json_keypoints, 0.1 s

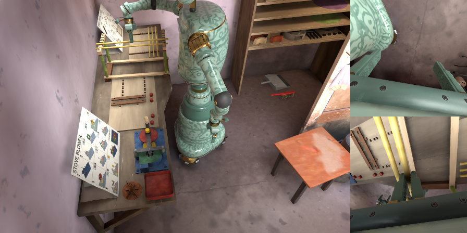R 449 -209 1082, 2 25 -97, -7 -96 -25, 10. L -22 361 636, 6 -4 -100, 8 100 -4, 110. Base. Camera 310 1436 2020, -6 -68 -73, -99 13 -4
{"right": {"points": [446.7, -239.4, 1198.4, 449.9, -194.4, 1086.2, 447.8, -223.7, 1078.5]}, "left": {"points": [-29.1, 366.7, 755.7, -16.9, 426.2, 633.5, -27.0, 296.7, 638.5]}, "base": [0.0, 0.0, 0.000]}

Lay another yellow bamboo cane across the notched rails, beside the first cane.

{"right": {"points": [448.2, -240.9, 1189.1, 451.5, -201.1, 1075.4, 450.4, -220.8, 1070.3]}, "left": {"points": [-29.1, 366.7, 755.7, -16.8, 426.2, 633.5, -27.0, 296.7, 638.5]}}
